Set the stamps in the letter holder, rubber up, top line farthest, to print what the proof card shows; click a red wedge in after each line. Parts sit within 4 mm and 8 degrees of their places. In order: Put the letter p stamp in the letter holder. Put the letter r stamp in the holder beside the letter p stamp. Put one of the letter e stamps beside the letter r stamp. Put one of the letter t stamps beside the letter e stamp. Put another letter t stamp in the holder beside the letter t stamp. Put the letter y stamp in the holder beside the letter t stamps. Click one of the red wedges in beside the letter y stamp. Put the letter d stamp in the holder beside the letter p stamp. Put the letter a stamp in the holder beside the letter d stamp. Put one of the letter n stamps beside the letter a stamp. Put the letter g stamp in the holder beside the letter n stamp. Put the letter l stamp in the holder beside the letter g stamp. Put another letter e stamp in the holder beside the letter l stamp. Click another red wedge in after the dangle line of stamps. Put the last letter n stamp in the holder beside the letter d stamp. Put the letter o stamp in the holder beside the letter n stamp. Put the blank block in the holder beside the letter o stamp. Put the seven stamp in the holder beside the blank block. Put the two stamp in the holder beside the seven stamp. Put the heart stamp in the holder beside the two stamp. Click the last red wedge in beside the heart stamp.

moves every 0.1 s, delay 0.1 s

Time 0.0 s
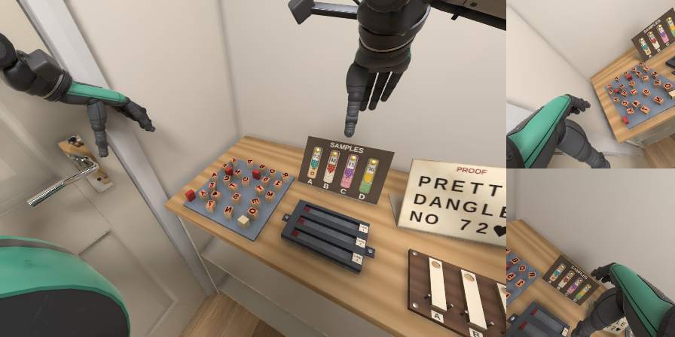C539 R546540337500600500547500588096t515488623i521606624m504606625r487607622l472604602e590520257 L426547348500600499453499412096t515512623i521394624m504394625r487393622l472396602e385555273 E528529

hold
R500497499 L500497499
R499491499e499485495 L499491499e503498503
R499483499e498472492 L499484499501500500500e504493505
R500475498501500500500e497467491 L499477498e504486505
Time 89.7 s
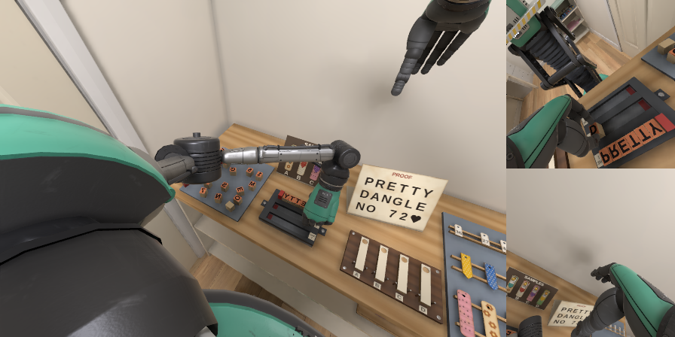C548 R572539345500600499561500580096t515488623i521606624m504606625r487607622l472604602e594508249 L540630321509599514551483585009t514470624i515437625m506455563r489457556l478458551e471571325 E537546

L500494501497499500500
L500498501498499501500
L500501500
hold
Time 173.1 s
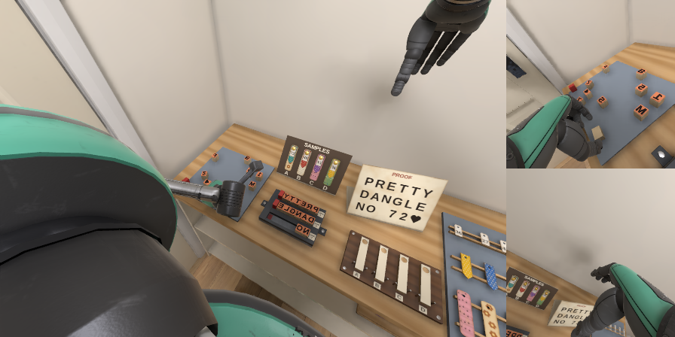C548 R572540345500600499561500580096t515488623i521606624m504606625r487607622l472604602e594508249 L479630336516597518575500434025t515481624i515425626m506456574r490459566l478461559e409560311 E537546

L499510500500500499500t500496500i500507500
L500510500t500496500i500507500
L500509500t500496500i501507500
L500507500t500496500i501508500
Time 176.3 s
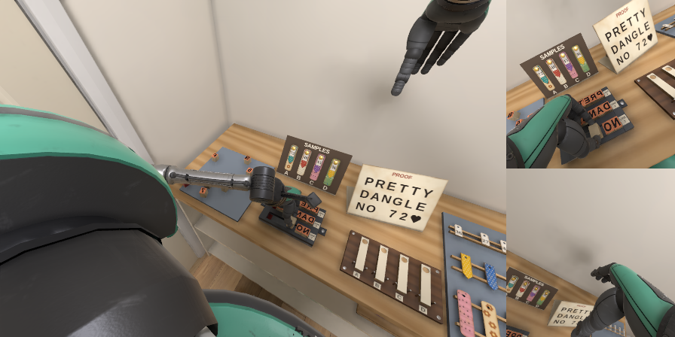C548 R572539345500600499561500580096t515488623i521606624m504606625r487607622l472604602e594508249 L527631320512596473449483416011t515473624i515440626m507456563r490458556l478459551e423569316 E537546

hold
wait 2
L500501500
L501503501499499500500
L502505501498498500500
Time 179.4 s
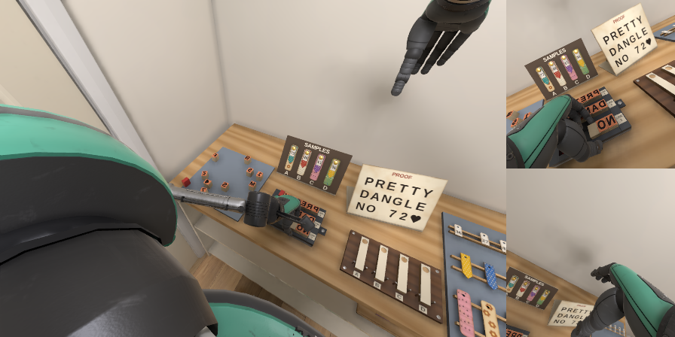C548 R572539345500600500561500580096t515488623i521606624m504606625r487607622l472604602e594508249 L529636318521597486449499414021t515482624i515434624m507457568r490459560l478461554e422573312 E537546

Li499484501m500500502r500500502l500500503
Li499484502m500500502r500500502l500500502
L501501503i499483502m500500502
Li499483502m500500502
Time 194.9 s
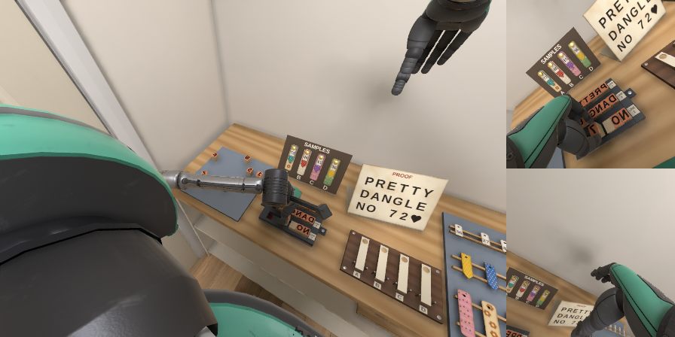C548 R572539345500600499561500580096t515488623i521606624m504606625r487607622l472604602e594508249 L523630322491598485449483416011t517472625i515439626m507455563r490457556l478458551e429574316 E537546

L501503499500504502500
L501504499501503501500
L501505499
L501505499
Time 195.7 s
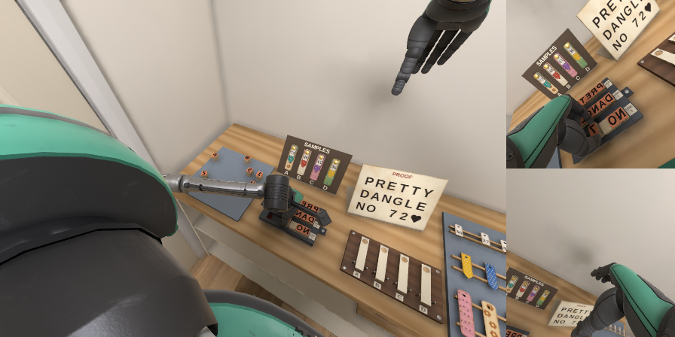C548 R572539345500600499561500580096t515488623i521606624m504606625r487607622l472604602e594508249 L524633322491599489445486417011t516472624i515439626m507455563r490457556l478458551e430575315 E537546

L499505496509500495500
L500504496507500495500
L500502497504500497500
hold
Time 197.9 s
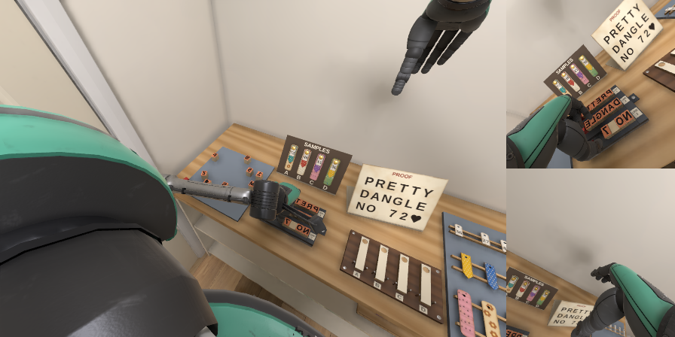C548 R572539345500600499561500580096t515488623i521606624m504606625r487607622l472604602e594508249 L521624322499600500447500415025t516481624i515424625m506456574r490459564l478460559e423571314 E537546

L453499532498490496500r500501501
L449500535498489495500
L448500536497489495500
L448500537498489495500m500500501
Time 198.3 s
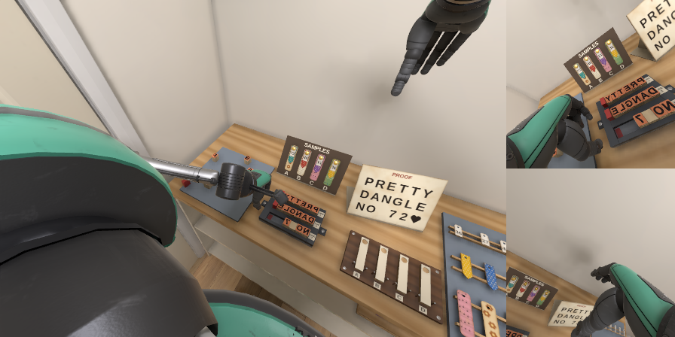C548 R572540345500600499561500580096t515488623i521606624m504606625r487607622l472604602e594508249 L500624337506600497460500408025t516481624i515425625m506456574r490460566l479460560e405541314 E537546

L448499537498489495500
L447500536498489495500
L447500536499489495500
L447500536499489495500
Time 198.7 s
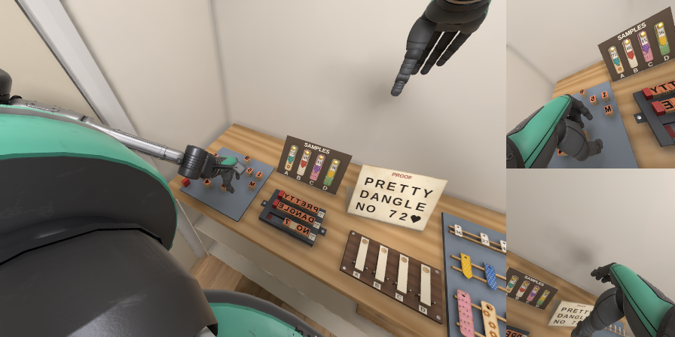C548 R572540345500600499561500580096t515488623i521606624m504606625r487607622l472604602e594508249 L480624351514599496474500403025t516481624i515425625m506456574r490460566l479460560e403523312 E537546

L449501535499490495500
L455503531499491496500
L462506526500492497500
L474509517500494498500
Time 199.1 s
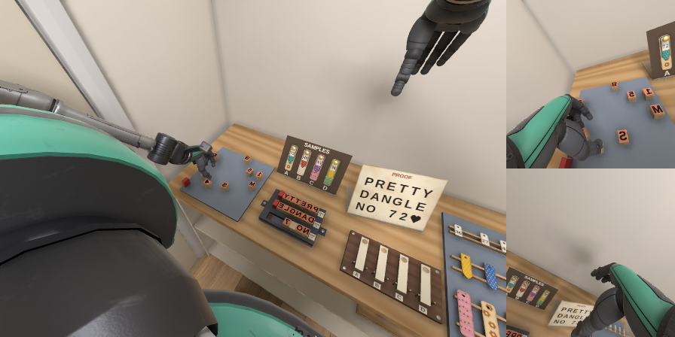C548 R572540345500600499561500580096t515488623i521606624m504606625r487607622l472604602e594508249 L459624366521598497488500401025t516481624i515425625m506456574r490460566l479460560e402514308 E537546

L486511509500497498500
L494509504
L499506501
L500503500
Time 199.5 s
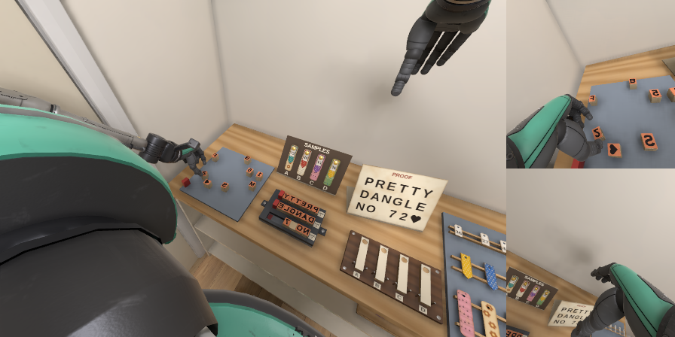C548 R572540345500600499561500580096t515488623i521606624m504606625r487607622l472604602e594508249 L451629371524597498494500400025t516481624i515425625m506456574r490460566l479460560e401518308 E537546

hold
L500500500
hold
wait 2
L501504500t500495500i500504500
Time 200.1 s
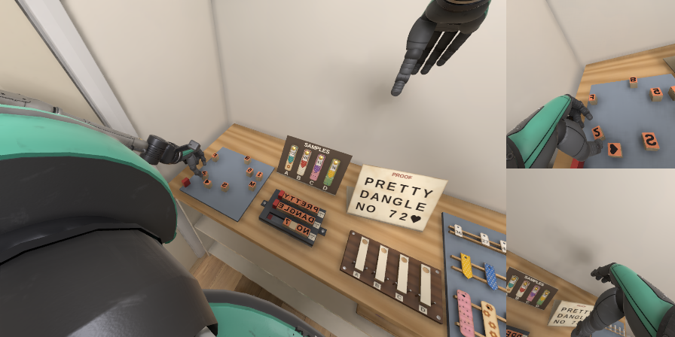C548 R572540345500600499561500580096t515488623i521606624m504606625r487607622l472604602e594508249 L451630371524597498494500400025t516481624i515425625m506456574r490460566l479460560e400518308 E537546

L501508499
L500511499500499500500t499495500i499504500
L499511500t499496500i499504500
L500509500t500496500i500504500
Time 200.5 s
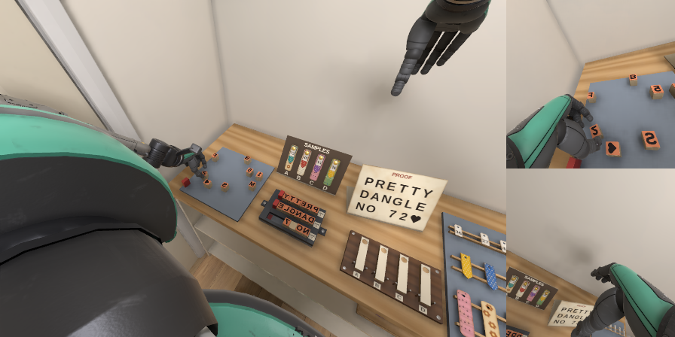C548 R572540345500600499561500580096t515488623i521606624m504606625r487607622l472604602e594508249 L451633371524597499495500400018t515475624i515429625m506456574r490460566l479460560e400521308 E537546

L500507500t500496500i500505500
L500505500t500496500i500505500
L500503500t500496500i500505500
Lt500499500i500505500
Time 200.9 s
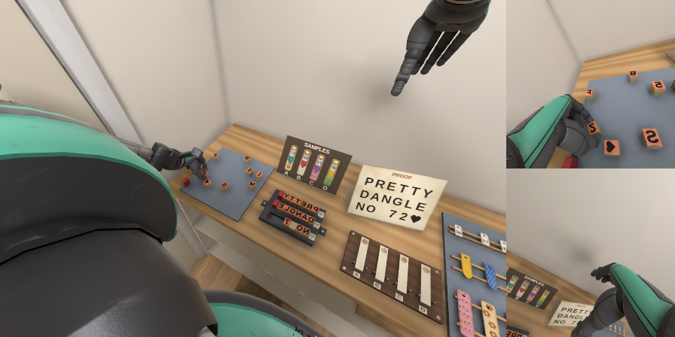C548 R572540345500600499561500580096t515488623i521606624m504606625r487607622l472604602e594508249 L452636371524597499495500400011t515471625i515434626m506456574r490460566l479460560e401524309 E537546

Lt500496499i500505499m500500499
Lt501490497i502509497m500500497r500500497l500500498
Lt501485495i502513495
L500497499m500500497r500500497l501500497
L500492499t501486496i502514496m500500497r500500497
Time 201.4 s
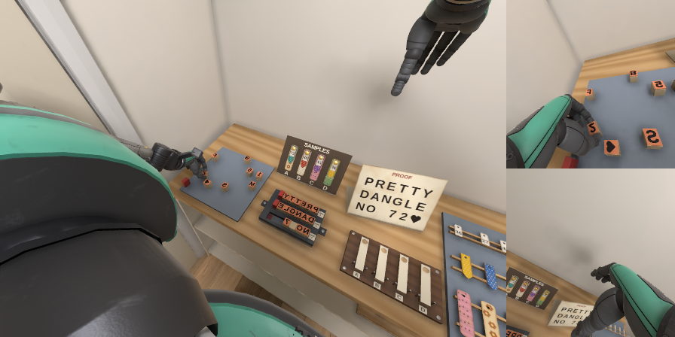C548 R572540345500600499561500580096t515488623i521606624m504606625r487607622l472604602e594508249 L451636371524597499495500400009t515469624i515436625m506456572r490460563l479460558e401524309 E537546

L500484500m500500497l501499498
L500478500m500500497r500500497l500500498
L501476498500502500500
L502478495500506500500m500500497r500499497l500500498
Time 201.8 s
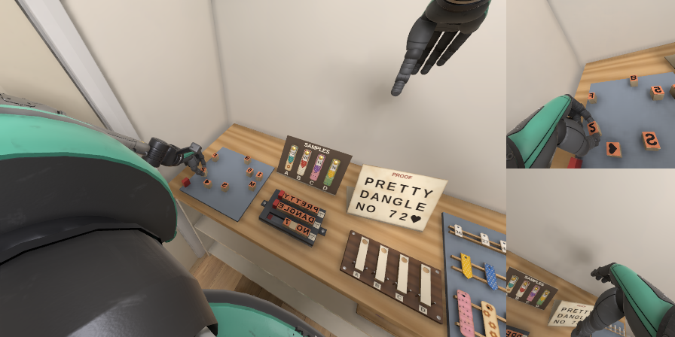C548 R572540345500600499561500580096t515488623i521606624m504606625r487607622l472604602e594508249 L452630371524597499495500400009t515469624i516436625m506456568r490460561l479460555e400519308 E537546

L506485489501514500500
L510493482501523500500m500500497r500499498l500499498
L514498474501533499500
L518499469502540499500m500499498r500499498l500499498
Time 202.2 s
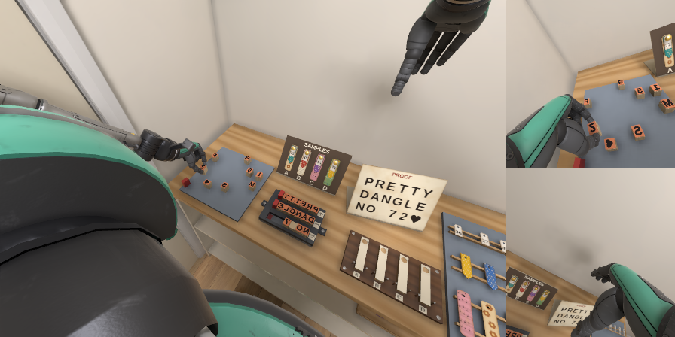C548 R572540345500600499561500580096t515488623i521606624m504606625r487607622l472604602e594508249 L454624366523597495475501403009t515469624i516436625m506456565r490459558l478460553e399513305 E537546

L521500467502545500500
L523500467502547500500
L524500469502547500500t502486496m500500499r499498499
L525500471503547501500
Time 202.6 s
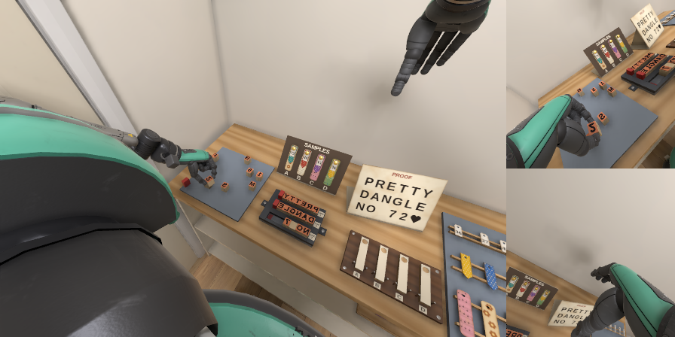C548 R572539345500600499561500580096t515488623i521606624m504606625r487607622l472604602e594508249 L464624351515598484417504444009t515469624i516436625m506455563r490458556l478459551e398518304 E537546

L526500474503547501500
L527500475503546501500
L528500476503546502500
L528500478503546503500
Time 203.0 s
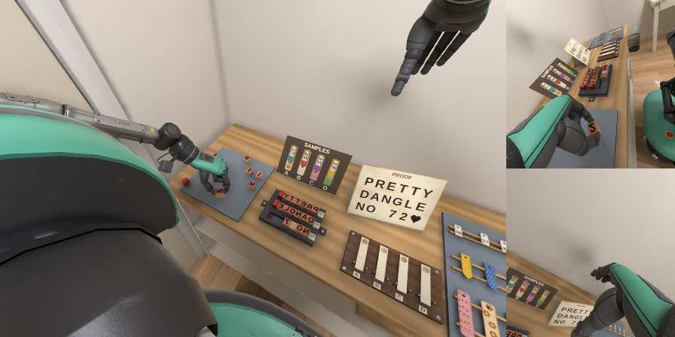C548 R572540345500600499561500580096t515488623i521606624m504606625r487607622l472604602e594508249 L473624341503598483400504501009t515469624i516436625m506455562r489457555l478459551e400524309 E537546

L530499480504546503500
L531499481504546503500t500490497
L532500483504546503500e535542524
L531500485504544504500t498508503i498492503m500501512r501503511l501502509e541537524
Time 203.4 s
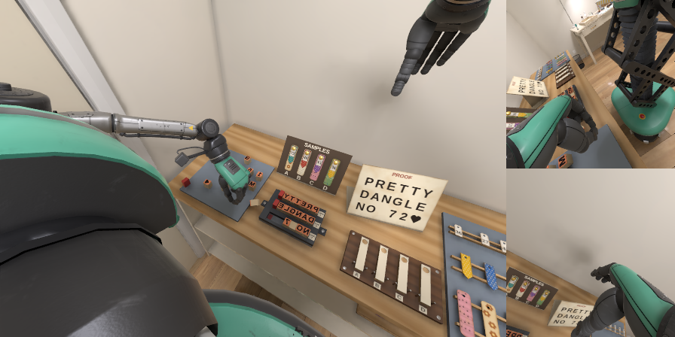C548 R572540345500600499561500580096t515488623i521606624m504606625r487607622l472604602e594508249 L485624332490599491424498565000t517459621i517447622m506455562r489457555l478459551e408542317 E537546

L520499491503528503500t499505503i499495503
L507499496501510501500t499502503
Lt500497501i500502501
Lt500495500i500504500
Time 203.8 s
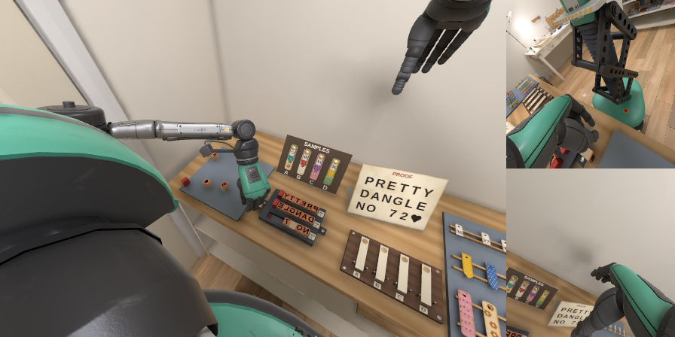C548 R572539345500600499561501580096t515488623i521606624m504606625r487607622l472604602e594508249 L493623328484599501457493590000t515463624i516441625m506456574r490460566l479461560e419551323 E537546

L499500500500500500500t500495500i500505500
Lt500506500i499497500
R501500500 Lt500513500i499490500
L501499500501501498500t500518500i499485500
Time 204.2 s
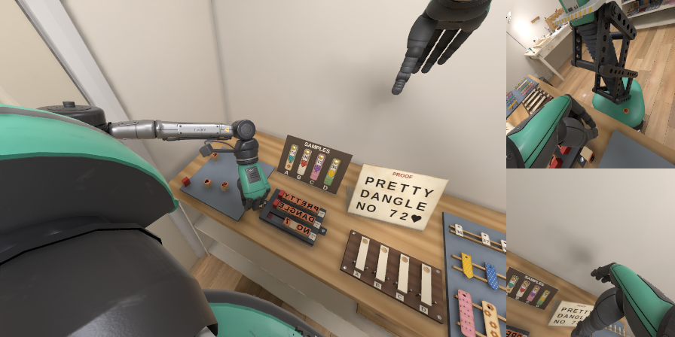C548 R572539345500600499561500580096t515488623i521606624m504606625r487607622l472604602e594508249 L493623328484599501458493590000t515460625i516444626m506456574r490460566l479461560e420551323 E537546

L501499501502505494500t500514500i499487500
L501499503503510489500
L501500505505518481500i500497500
L502500508505524473500
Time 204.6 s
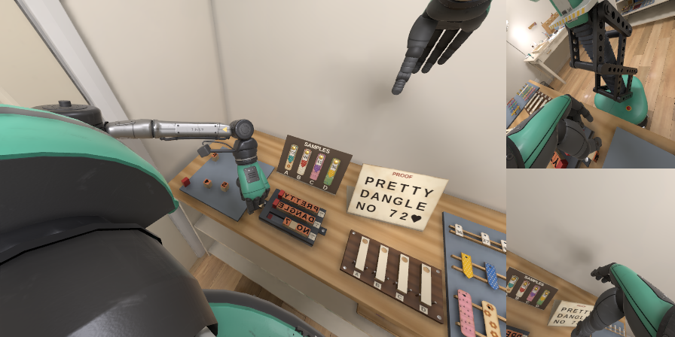C548 R572539345500600499561500580096t515488623i521606624m504606625r487607622l472604602e594508249 L494623329497600505467494594021t515478625i515428626m506456574r490460566l479461560e417549322 E537546

L503501511503527467500
L504502514500529463500
L505504515497530461500
L505506516494529463500
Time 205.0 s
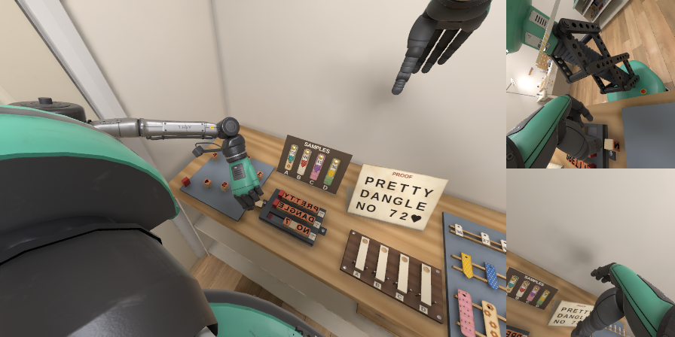C548 R572539345500600499561500580096t515488623i521606624m504606625r487607622l472604602e594508249 L497623333540592502499498600022t515479625i515428626m506456574r490460566l479461560e414548320 E537546

L506510514492526467500
L506514511492521474500
L504517507494514483500
L503517504496508491500
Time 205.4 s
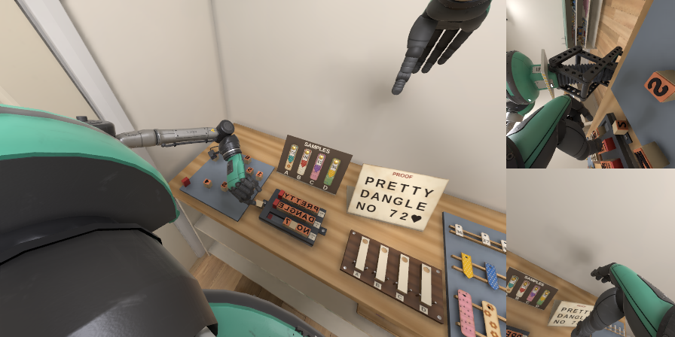C548 R572539345500600499561500580096t515488623i521606624m504606625r487607622l472604602e594508249 L501627338575558469538500593022t515479625i515428626m506456574r490460566l479461560e426562322 E537546

L501514501
L500510500
L500505499501500500500
hold
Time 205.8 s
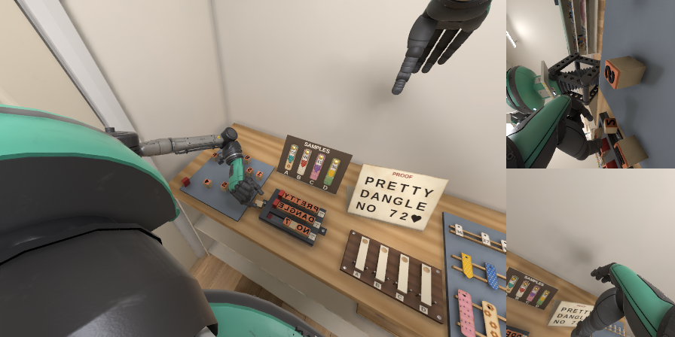C548 R572539345500600499561500580096t515488623i521606624m504606625r487607622l472604602e594508249 L501632339576554464542501591022t515479625i515428626m506456574r490460566l479461560e430565323 E537546

L500500500
hold
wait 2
L499500500501500500500
L498501500502500499500
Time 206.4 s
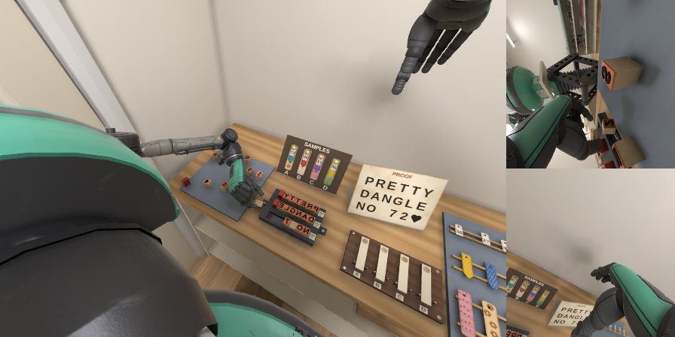C548 R572539345500600499561500580096t515488623i521606624m504606625r487607622l472604602e594508249 L501633339577554465542499591022t515479625i515428626m506456574r490460566l479461560e429565323 E537546

L497502500505499498500
L496502501507499497500
L495502501507500497500
L496503500507500496500
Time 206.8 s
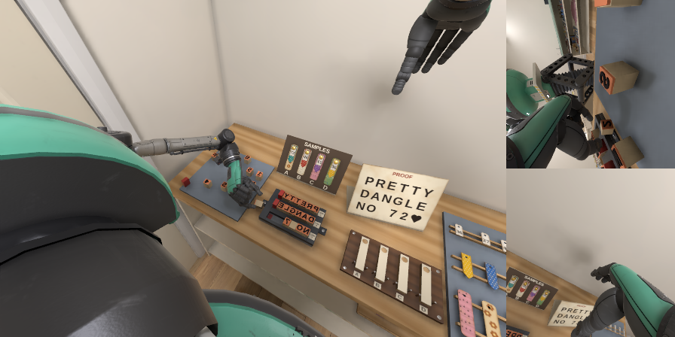C548 R572539345500600499561500580096t515488623i521606624m504606625r487607622l472604602e594508249 L500633339579554470541491591022t515479625i515428626m506456574r490460566l479461560e427564322 E537546

L495503500508499496500
L495503501508499497500
L495503501507499497500
L495503500507499496500
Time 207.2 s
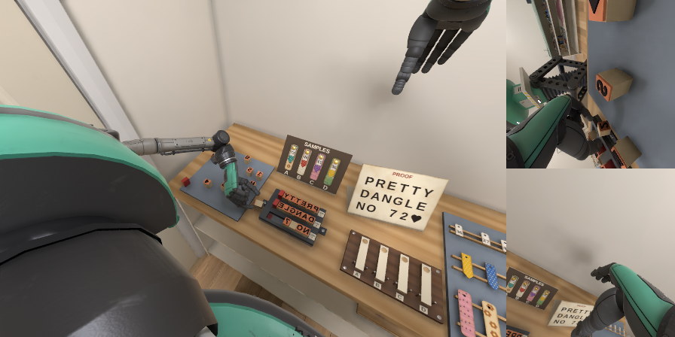C548 R572539345500600499561500580096t515488623i521606624m504606625r487607622l472604602e594508249 L498635340581553476540479589022t515479625i515428626m506456574r490460566l479461560e422561320 E537546

L496503500507500497500
L497502500505500498500
L499502500503500499500
L502502500
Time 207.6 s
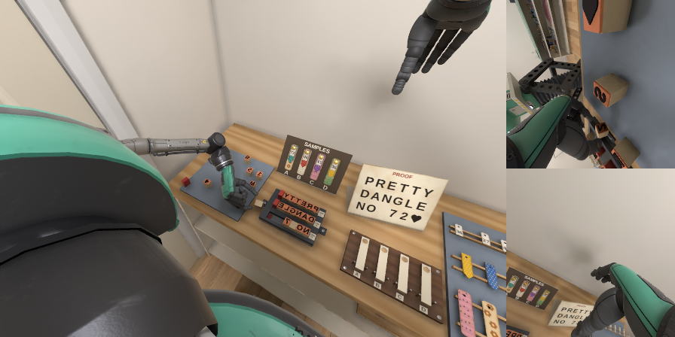C548 R572539345500600499561500580096t515488623i521606624m504606625r487607622l472604602e594508249 L497636340584551481538470587022t515479625i515428626m506456574r490460566l479461560e418559319 E537546

L504502499
L505503499
L505503499
L505503499
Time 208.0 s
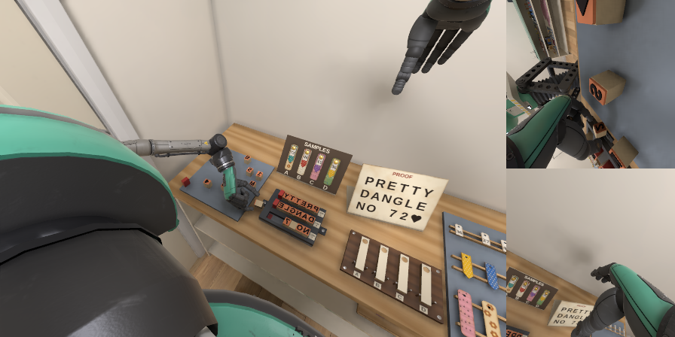C548 R572539345500600499561500580096t515488623i521606624m504606625r487607622l472604602e594508249 L498637340584551482538469587022t515479625i515428626m506456574r490460566l479461560e419560319 E537546

L505502498
L505502498
L504502499
L503502499
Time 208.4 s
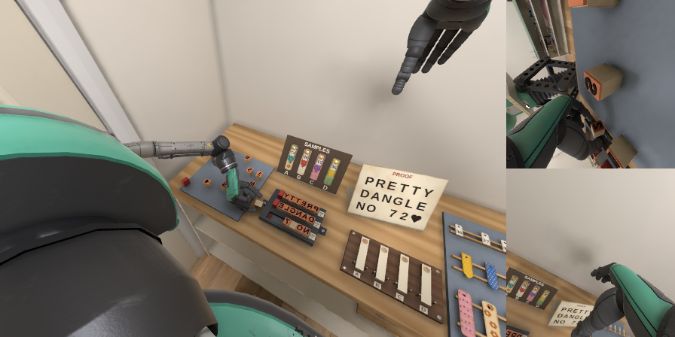C548 R572539345500600499561500580096t515488623i521606624m504606625r487607622l472604602e594508249 L500638339584551481538469587022t515479625i515428626m506456574r490460566l479461560e420561319 E537546

L502501499
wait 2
L500500500t500497500i500502500
L500501501t500493500i500506500
hold
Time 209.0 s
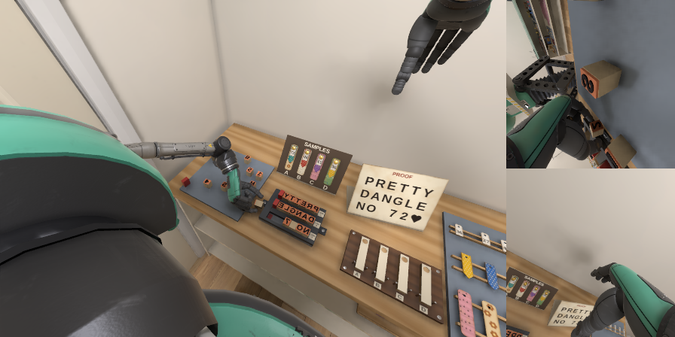C548 R572539345500600499561500580096t515488623i521606624m504606625r487607622l472604602e594508249 L501639339584551482538469587021t515478625i515428626m506456574r490460566l479461560e421562319 E537546

L500500500500499500500t500494500i500506500
Lt500495500i500506500
Lt500495500i500506500
Lt500495500i500506500
